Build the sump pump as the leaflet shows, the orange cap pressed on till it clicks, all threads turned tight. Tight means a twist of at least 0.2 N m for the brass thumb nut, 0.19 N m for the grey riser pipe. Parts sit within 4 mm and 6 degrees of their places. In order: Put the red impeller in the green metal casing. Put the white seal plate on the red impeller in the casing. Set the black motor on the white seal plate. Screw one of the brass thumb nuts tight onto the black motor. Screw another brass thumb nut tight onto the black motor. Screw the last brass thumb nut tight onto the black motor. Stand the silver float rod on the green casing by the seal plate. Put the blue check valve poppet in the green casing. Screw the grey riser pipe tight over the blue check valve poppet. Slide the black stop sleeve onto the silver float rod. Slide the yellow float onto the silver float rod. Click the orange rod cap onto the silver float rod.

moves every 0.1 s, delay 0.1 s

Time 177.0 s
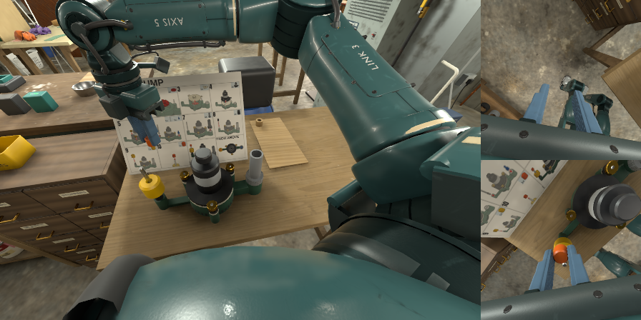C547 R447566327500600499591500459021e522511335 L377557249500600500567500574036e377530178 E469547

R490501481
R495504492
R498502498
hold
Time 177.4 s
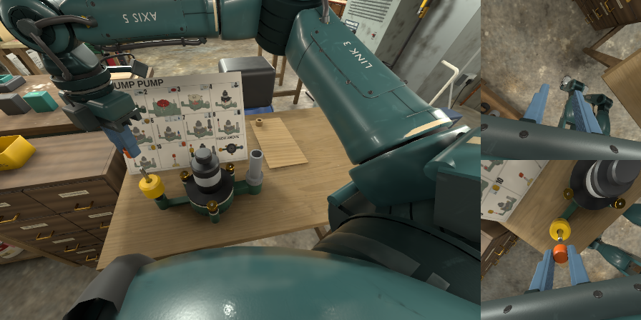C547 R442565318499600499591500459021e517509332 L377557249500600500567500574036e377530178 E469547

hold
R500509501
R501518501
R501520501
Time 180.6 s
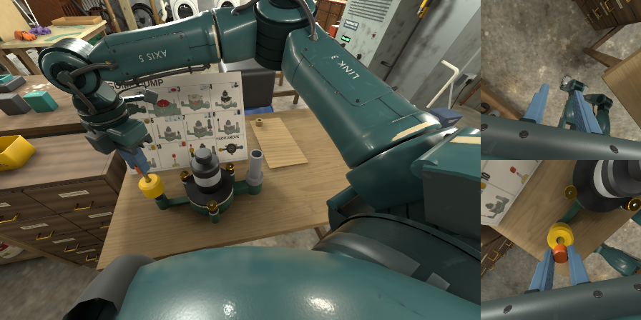C547 R442578318499600499591500459025e516516334 L377557249500600500567500574036e377530178 E469547

hold
R500498500
R501487500
R504474499
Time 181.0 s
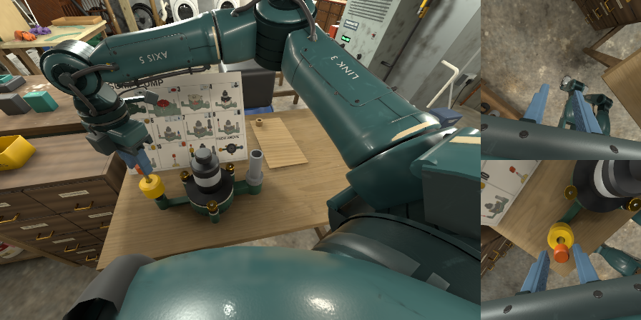C547 R442578318499600499591500459036e516516334 L377557249500600500567500574036e377530178 E469547

R516469495
R530472490
R539475487
R540479487
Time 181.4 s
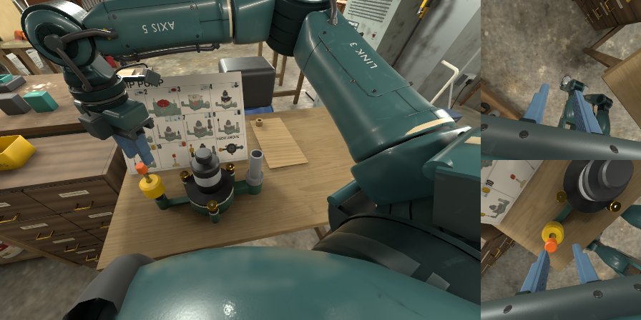C547 R449566316499600499591501459036e523509334 L377557249500600500567500574036e378530178 E469547

R532489489
R522499493
R511503497
R503502499
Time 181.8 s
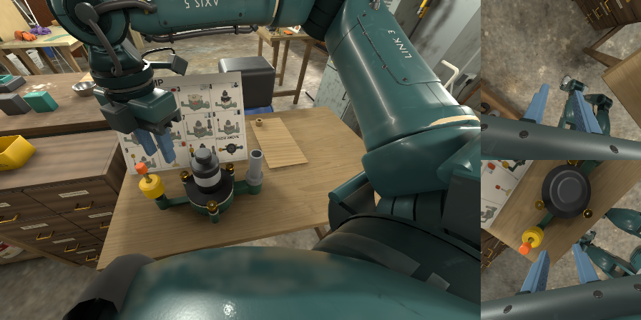C547 R463561311499600499591501459036e534506336 L377557249500600500567500574036e377530178 E469547

hold
hold
hold
hold
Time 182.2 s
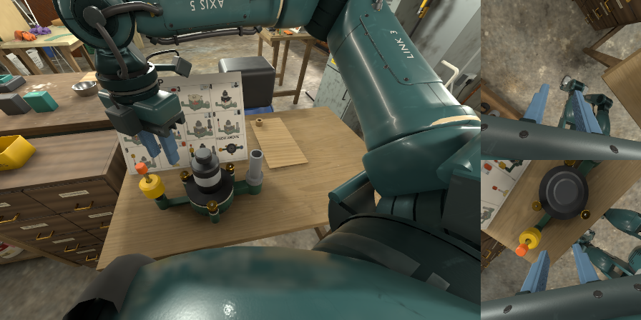C547 R463561311499600499591500459036e535506336 L377557249500600500567500574036e377530178 E469547

hold
hold
hold
hold
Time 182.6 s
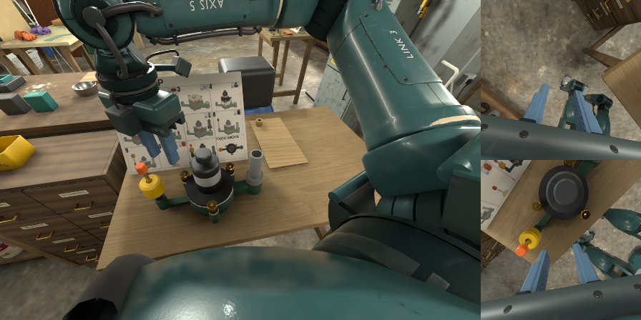C547 R463561311499600499591500459036e535506336 L377557249500600500567500574036e377530178 E469547

hold
hold
hold
hold
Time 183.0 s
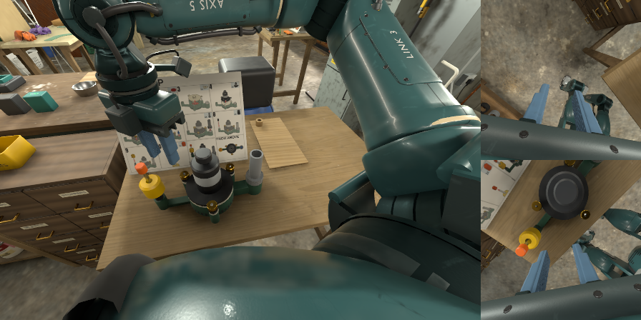C547 R463561311499600499591500459036e535506336 L377557249500600500567500574036e377530178 E469547

done
